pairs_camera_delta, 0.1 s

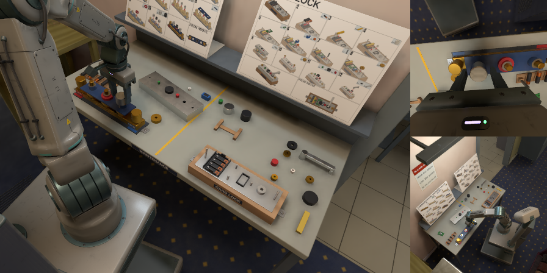R -287 -138 937, -11 65 75, -83 -48 30, 54. Base. Camera 745, 11 -66 -75

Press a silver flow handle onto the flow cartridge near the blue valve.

position x=+0 y=+0 z=+0 grip=-1 | base forward=+0 left=+0 turn_left=+0.0
